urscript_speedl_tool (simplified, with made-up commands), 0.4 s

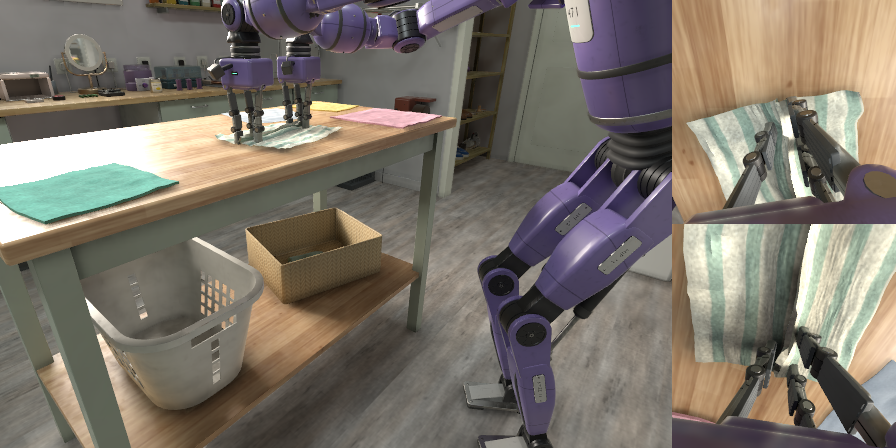R -97 191 1106, 0 100 0, -87 0 49, 22. L -196 191 932, 0 100 0, -87 0 49, 21. Camera 1063, 0 41 91, 100 -1 0

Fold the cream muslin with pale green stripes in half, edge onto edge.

right: speedl(in_tool([0.000, 0.000, 0.000, 0.00, 0.00, 0.00]), a=5)
right: rq_move(212)
left: speedl(in_tool([0.000, 0.000, 0.003, 0.00, 0.00, 0.00]), a=5)
left: rq_move(211)
